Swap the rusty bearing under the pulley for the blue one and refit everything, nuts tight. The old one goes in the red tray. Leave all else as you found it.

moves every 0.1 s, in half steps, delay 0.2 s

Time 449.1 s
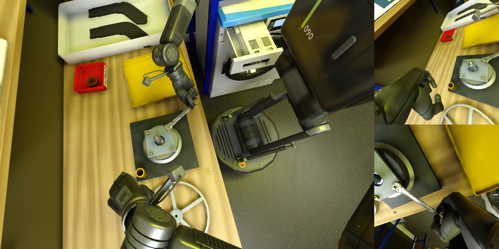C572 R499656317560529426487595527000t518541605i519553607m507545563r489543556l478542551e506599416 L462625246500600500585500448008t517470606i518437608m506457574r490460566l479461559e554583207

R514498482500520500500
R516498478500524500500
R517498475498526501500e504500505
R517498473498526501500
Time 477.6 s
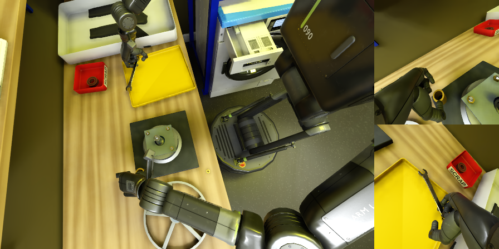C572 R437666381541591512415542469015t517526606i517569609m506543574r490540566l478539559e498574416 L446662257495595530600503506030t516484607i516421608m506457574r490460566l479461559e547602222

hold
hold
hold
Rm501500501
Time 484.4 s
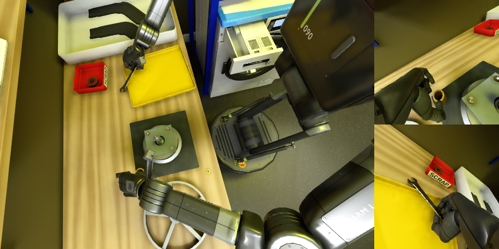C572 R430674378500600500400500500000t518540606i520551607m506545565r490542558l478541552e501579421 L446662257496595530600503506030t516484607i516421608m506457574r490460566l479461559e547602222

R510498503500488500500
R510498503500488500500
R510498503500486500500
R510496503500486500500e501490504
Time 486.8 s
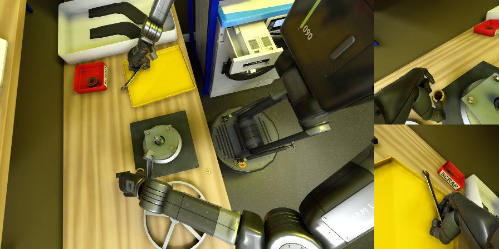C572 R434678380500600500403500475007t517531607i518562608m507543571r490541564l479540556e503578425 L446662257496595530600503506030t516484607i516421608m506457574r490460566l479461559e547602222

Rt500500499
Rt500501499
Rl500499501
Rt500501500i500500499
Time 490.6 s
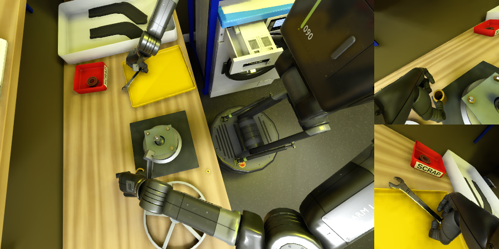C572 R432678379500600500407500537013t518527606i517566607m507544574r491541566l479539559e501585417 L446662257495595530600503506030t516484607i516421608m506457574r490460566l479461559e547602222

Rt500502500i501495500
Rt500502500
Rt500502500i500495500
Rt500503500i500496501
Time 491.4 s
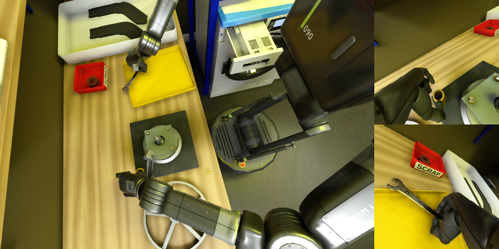C572 R432678379500600500407500537003t517533607i518558608m507544574r490541566l479539559e501585417 L446662257496595530600503506030t516484607i516421608m506457574r490460566l479461559e547602222

Rm500500497r500500497l501501497
Rt500503499m500500497
Rm500500497r500500497l500500498
Rm500500497r500501497l500500498
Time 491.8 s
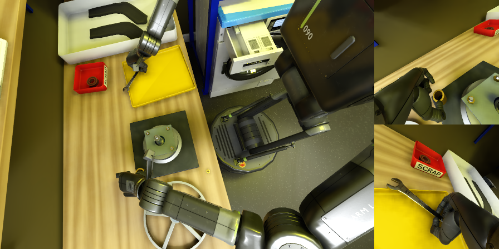C572 R432678379500600500407500537002t517534606i518557607m507544570r490541561l479540555e501585417 L446662257496595530600503506030t516484607i516421608m506457574r490460566l479461559e547602222

R501496502
R501486502m500500497l500501499
R501476502
R503474500501496502500m500501499r500501499l500501499
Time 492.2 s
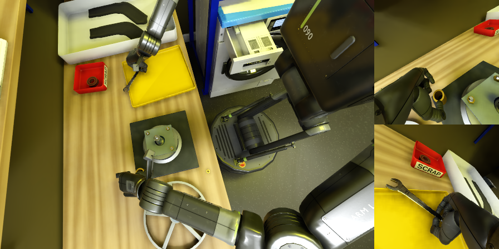C572 R432678379500600500407500536002t518534606i518557608m507544566r490541558l479540553e501585417 L446662257496595530600503506030t516484607i516421608m506457574r490460566l479461559e547602222

R504482499500492500500
R503490500500488500500
R503494500500486500500
R503496500500486500500
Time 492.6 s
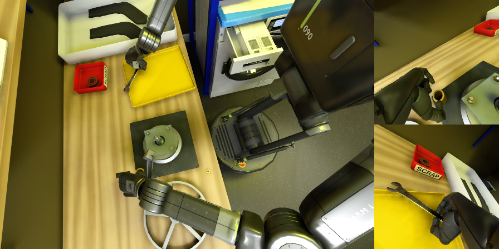C572 R432674379500600500406500533002t518534606i518558608m507545565r490542558l478541552e501583419 L446662257496595530600503506030t516484607i516421608m506457574r490460566l479461559e547602222

R504496499500488500500
R504496499500488500500
R504496499498486501500
R503496500498486501500
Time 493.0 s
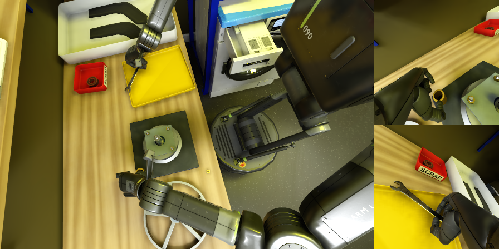C572 R432674379500600500403500525002t518534606i518558608m507545565r490542557l478541552e502582421 L446662257496595530600503506030t516484607i516421608m506457574r490460566l479461559e547602222

R503498500500486500500
R504498499500486500500
R504498499500488500500
R504496499500488500500
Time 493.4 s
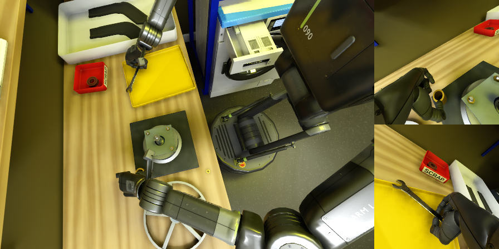C572 R433674379500600500401500515003t518534606i518558608m507545565r490542557l478541552e503581423 L446662257496595530600503506030t516484607i516421608m506457574r490460566l479461559e547602222

R503496500500486500500i501496497
R504496502500486500500e500492503
R504498502500486500500
R504496499500486500500
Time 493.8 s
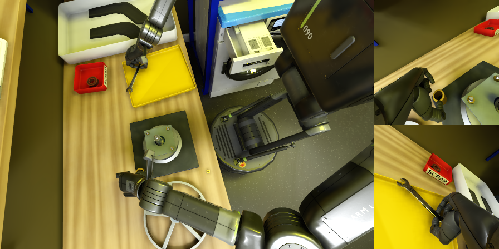C572 R433674379500600500400500506003t519534606i518558608m507545565r490542557l478541552e504581424 L446662257496595530600503506030t516484607i516421608m506457574r490460566l479461559e547602222

R504496499498486501500
R504496499500488503500t498502499
R504498499500488500500
R504498499500486500500
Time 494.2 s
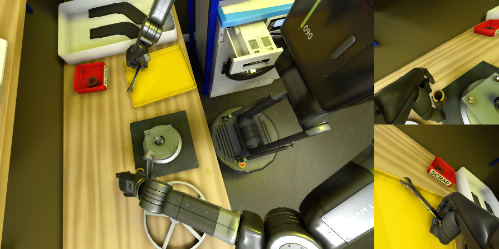C572 R433674380500600500400500498003t519534606i518558607m507545565r490542557l478541552e504580425 L446662257496595530600503506030t516484607i516421608m506457574r490460566l479461559e547602222

R503496500500486500500
R506496501500486500500
R504496499500486500500
R504498499500486500500
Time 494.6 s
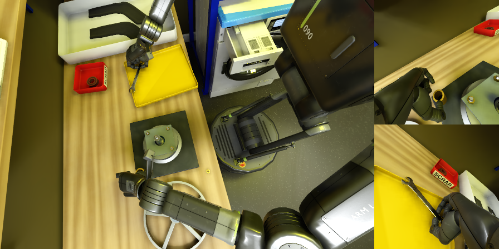C572 R434674380500600500401500488003t519533606i518558607m507545565r490542557l478541552e505579426 L446662257496595530600503506030t516484607i516421608m506457574r490460566l479461559e547602222

R503498500500486500500
R503500500500488500500
R503504500500490500500
R504516499
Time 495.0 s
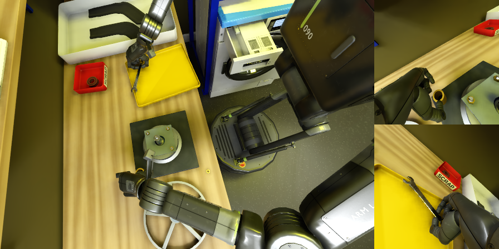C572 R434674380500600500402500478003t519533606i518558607m507545565r490542557l478541552e505578427 L446662257496595530600503506030t516484607i516421608m506457574r490460566l479461559e547602222

R504522499
R503516498
R502504499
hold
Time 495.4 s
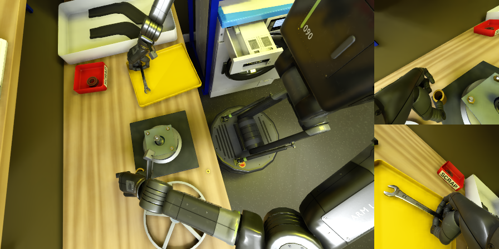C572 R434677380501600500403501475003t517534606i519557607m507545565r490542557l478541552e504579426 L446662257496595530600503506030t516484607i516421608m506457574r490460566l479461559e547602222

hold
Rt500501499i500498499
Rt499500500i500499500
Rt500499500i500501500
Rt500498500i500502500
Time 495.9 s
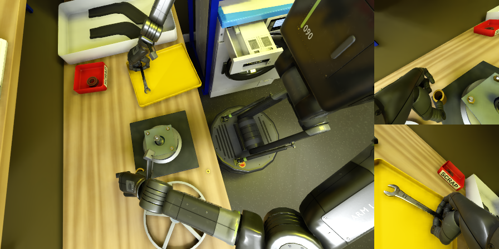C572 R434678380500600500403500475003t517534606i518557607m507545565r490542557l478541552e504580426 L446662257496595530600503506030t516484607i516421608m506457574r490460566l479461559e547602222

Rt501497500i500502500
Rt501497500i500503500
Rt500495500i499506500m500499503r500499502l500499502
Rt500497500i499506500m500499506r500497503l501498503
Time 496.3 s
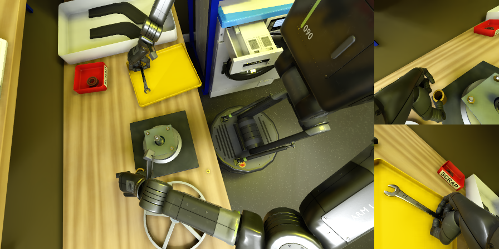C572 R434678380500600500403500475006t516531606i518559607m507545565r490542557l478541552e504580426 L446662257496595530600503506030t516484607i516421608m506457574r490460566l479461559e547602222

Rm500499507r500499506l501497503
Rm500500505r500500505l501498503
Rm499500503l500500502
Rr500500502l500500502
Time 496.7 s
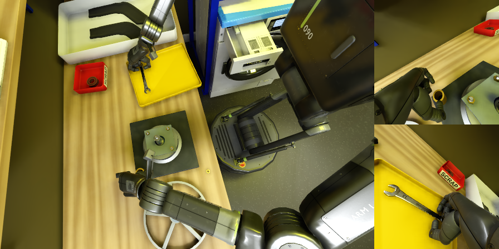C572 R434678380500600500403500475013t517527606i517566607m507543571r490540562l479538555e504580426 L446662257496595530600503506030t516484607i516421608m506457574r490460566l479461559e547602222

Rm500500501r500500502
Rm500500501l500500502
hold
R502496499l500501501
R502488499e496488498
R502474499e497480502
R502460499e503472510
